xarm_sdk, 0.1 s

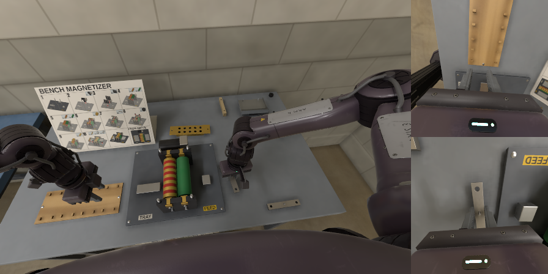R 386 -150 854, 0 0 -100, -12 99 0, 21. L 350 328 942, 0 0 -100, 100 2 0, 33. Base. Camera 129 -8 1511, 58 -7 -81, -12 -99 0
right.set_servo_cartesian([386.2, -149.5, 853.6, 180.0, -0.2, -173.3])
right.set_gripper_position(165)
left.set_servo_cartesian([349.9, 327.7, 942.3, 179.9, 0.1, 91.1])
left.set_gripper_position(252)
base.move(0.0, 0.0, 0.0)

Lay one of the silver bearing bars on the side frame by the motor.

right.set_servo_cartesian([390.8, -139.5, 884.4, 180.0, -0.3, -167.2])
right.set_gripper_position(128)
left.set_servo_cartesian([349.4, 327.9, 942.3, 179.9, 0.0, 91.1])
base.move(0.2, -0.2, 0.0)
